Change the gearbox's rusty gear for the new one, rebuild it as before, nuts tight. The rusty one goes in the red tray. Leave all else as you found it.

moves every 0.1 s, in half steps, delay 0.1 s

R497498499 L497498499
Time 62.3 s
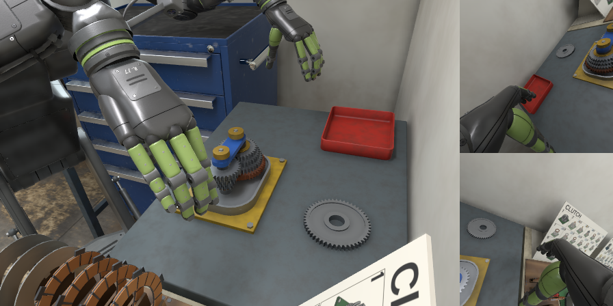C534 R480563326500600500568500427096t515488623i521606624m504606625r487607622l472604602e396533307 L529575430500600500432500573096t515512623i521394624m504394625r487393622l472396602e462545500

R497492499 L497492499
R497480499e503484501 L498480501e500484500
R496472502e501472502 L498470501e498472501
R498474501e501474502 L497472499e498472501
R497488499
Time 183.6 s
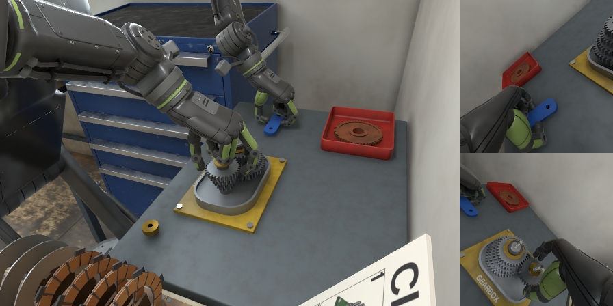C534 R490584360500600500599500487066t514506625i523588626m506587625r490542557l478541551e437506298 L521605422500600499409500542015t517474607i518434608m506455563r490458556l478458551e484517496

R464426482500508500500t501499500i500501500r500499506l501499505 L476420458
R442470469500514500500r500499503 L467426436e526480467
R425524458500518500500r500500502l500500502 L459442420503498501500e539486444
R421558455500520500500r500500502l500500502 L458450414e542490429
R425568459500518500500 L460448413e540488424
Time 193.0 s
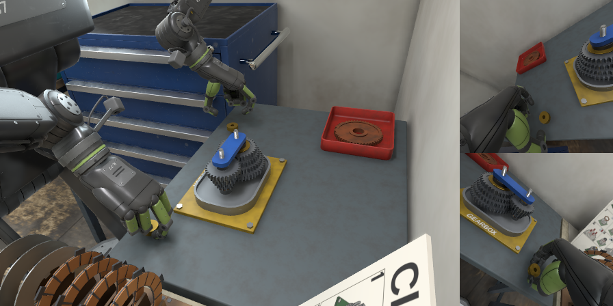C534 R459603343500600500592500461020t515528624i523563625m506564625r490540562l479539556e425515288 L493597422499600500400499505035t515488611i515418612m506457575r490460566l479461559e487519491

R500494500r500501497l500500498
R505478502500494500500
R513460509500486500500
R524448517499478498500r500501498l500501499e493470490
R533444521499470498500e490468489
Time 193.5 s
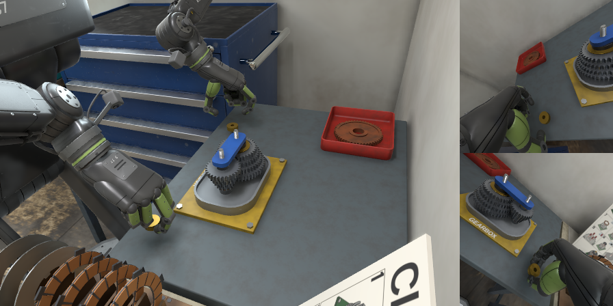C534 R461599344500600500594500466020t515528624i523563625m506564625r490541558l479539553e425511287 L494597421499600500400499505035t515488611i515418612m506457575r490460566l479461559e487519491

R539446523500466500500
R543448523500464500500r499501499l500501499e498460496
R542448526500464500500e496466497
R541446524500464500500e501456502
R541446524502464499500
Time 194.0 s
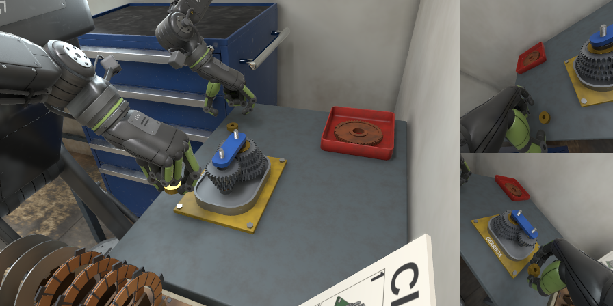C534 R471585350500600499600500496020t515528624i523563625m506564625r490542557l478541552e424502286 L493597422499600500400499505035t515488611i515418612m506457575r490460566l479461559e487519491

R541450524502464499500
R541456524500466500500
R541462524500466500500
R539474523502466499500
R535488520502468499500
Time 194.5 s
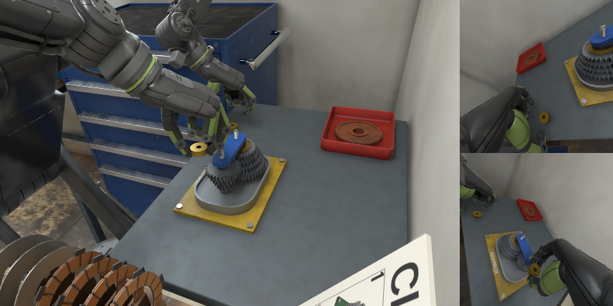C534 R483573357500600499596500529020t515528624i523563625m506564625r490542557l478541551e427488290 L493597422499600500400499505035t515488611i515418612m506457575r490460566l479461559e487519491

R528500515499476498500
R518508509499484498500
R506508504
R500502500502498499500
hold
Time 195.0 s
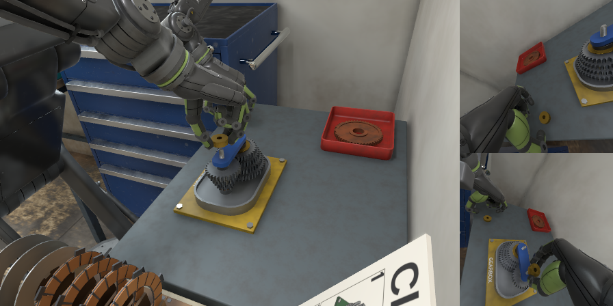C534 R490574361500600499588500547020t515528624i523563625m506564625r490542557l478541551e431484295 L494597422499600500400499505035t515488611i515418612m506457575r490460566l479461559e487519491

hold
hold
hold
R496498500
R495498498
hold
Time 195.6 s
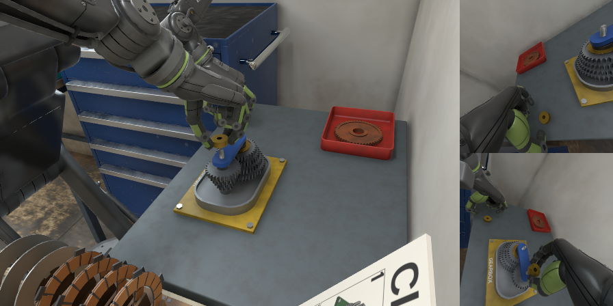C534 R490574360500600500588500547020t515528624i523563625m506564625r490542557l478541551e431484295 L493597422499600500400499505035t515488611i515418612m506457575r490460566l479461559e487519491

hold
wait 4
R498502501
R496506502498500501500
R496506502
R498504501
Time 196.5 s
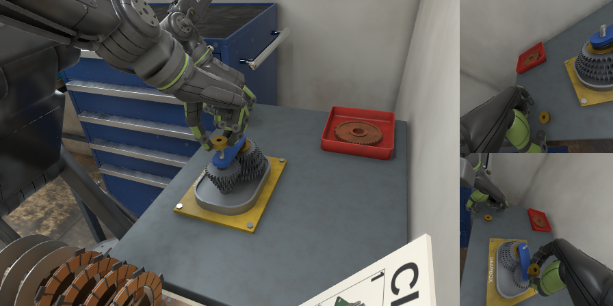C534 R489575361500600499588500547020t515528624i523563625m506564625r490542557l478541551e432485295 L493597422499600500400499505035t515488611i515418612m506457575r490460566l479461559e487519491

R497502499
R497502499
R497502499
R497504499
hold
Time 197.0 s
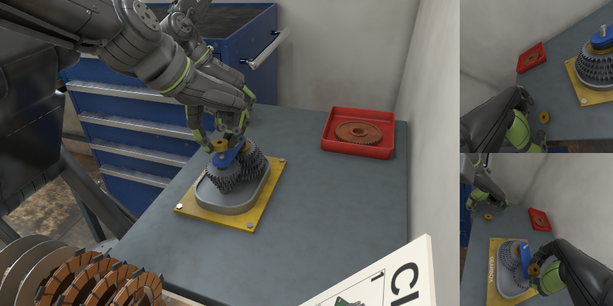C534 R490576361500600499588500547020t515528624i523563625m506564625r490542557l478541551e432486295 L493597422499600500400499505035t515488611i515418612m506457575r490460566l479461559e487519491

Rt501515496i499491497r500501499l500501499
hold
hold
R496506500
R496512500500502500500
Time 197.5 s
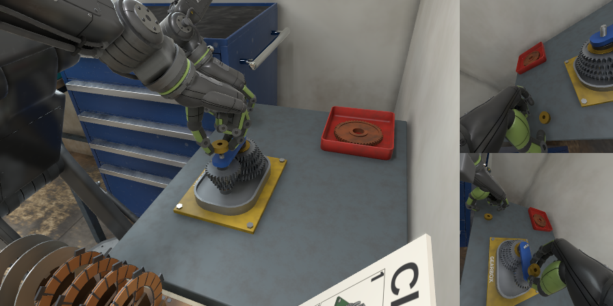C534 R490576361500600499588500547020t514528624i524563625m506564625r490543556l478542551e432487295 L493597422499600500400499505035t515488611i515418612m506457575r490460566l479461559e487519491

R497510499501518502500
R497502499500536500500
R495498498500544500500
R496500500500544500500
R496500500500544500500
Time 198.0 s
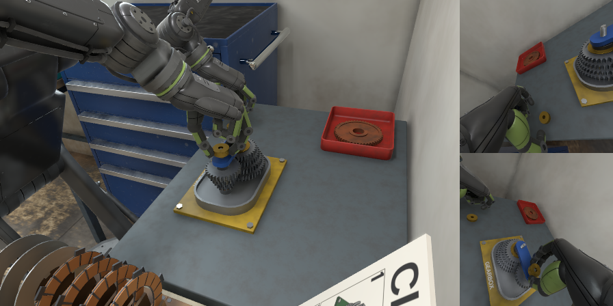C534 R490578361500600500597500524020t513529624i524562625m506564625r490543556l478542551e433493294 L494597422499600500400499505035t515488611i515418612m506457575r490460566l479461559e487519491

R496498500500546500500t504516496e521514519
R496500500500546500500
R496500500500542500500
R496500500500526500500
hold
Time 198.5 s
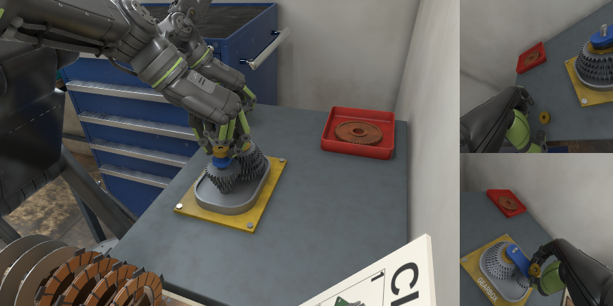C534 R490578361500600500599500485019t513529624i524563625m506564625r490543556l478542551e437498298 L494597422499600500400499505035t515488611i515418612m506457575r490460566l479461559e487518491

hold
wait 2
Rt505515496i498491497
hold
hold
Lt501500501i500499502
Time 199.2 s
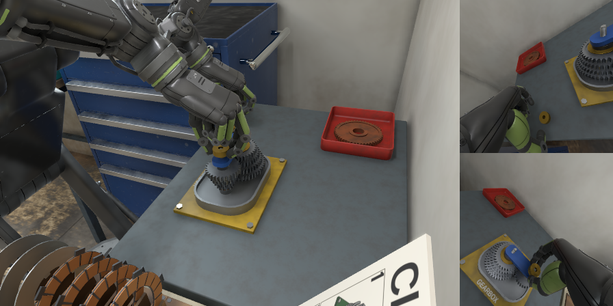C534 R490578361500600500599500483020t514529624i524563625m506564625r490543556l478542551e438498299 L494597422499600500400499505035t515488611i515418612m506457575r490460566l479461559e487518491

Lt501504507i501494508m499499511
Lt503512512i503485512m499487533
Lt501519511i506480510m499458547
Lt499519505i507487505m501446537
Lt500512501i506494500m501452516
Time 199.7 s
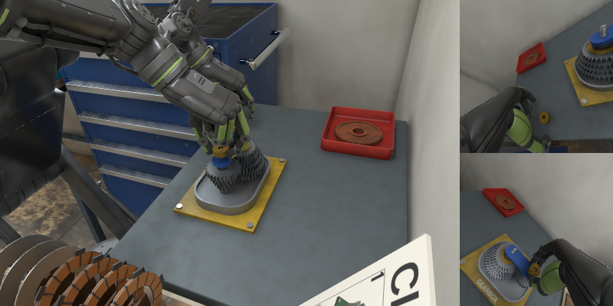C534 R490578361500600500599500483020t515529624i524563625m506564625r490543556l478542551e438498299 L494597422499600500400499505063t517500623i518401624m505444609r490460566l479461559e487518491

Lt499505499i503498499m501473502
hold
hold
R492498502t502508498i499495498m500496498 L499498498501500497500t499488501i501509500m500511500
R486498503t501500500i500499500m500499500 L498498496t500483502
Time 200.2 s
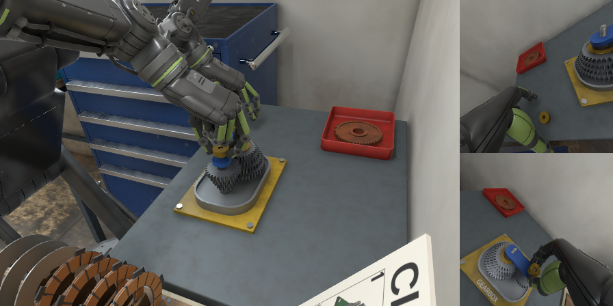C534 R490578361500600500599500483020t515529624i524563625m506564625r490543556l478542551e438498299 L494597422499600500400499505096t515512623i523398626m506394625r490460566l479461559e487518491

R479498502t500497500i500502500m500502500 Lt500485501i500509499m500511500
R470498499t500495500i500503500m500503500 Lt500488500i500508499m500512500
R466498486t500489500i499507499m500507499r500499502l500499501 L496496500t500495500i500511500m500512500
R464500473i499506499m500505498r501497503l501497503 Lt500494500i500505500m500510500
R463500472i498500498r500498506l500499504 Li500505500
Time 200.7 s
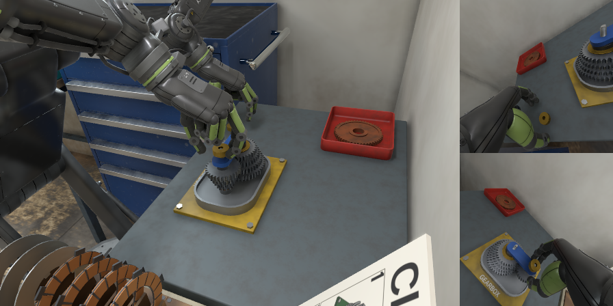C534 R487577360500600500599500484037t515524624i526578626m506575627r490543556l478542551e436498297 L494597421500600500400500505063t515492625i524414625m506414626r490460566l479461559e488519490

R463500481i497493498r500499504l501499503 Lt500496500i500501500m500501500
R466500499i498487499m500499500l501499506 Lt500499500i500502500m500501500
R472500519i499487499r500500502 Lt500498500i500502500m500503500
R480498535i500489500r500500502 Lt500501500i500501500m500501500
R490498546i501493500r500500502 Lt499500500
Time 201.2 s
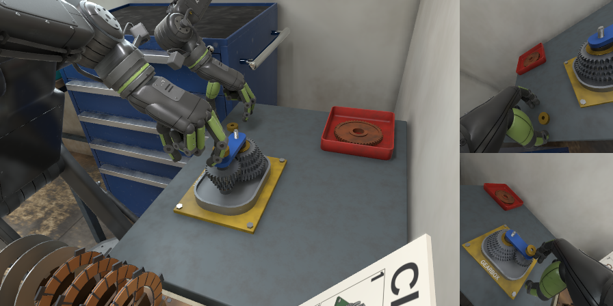C534 R479578356500600500598500482044t515518624i522578624m506576625r490540562l479539558e433498293 L493597421500600500400500505054t515488625i524418625m506419626r490460566l479461559e488519490

R504500547r500500502
R513500543i501502501r500500502
R523502533i501505501m502506502r500500502
R531502518m502508503
R529502496m501509502 Lt501500500
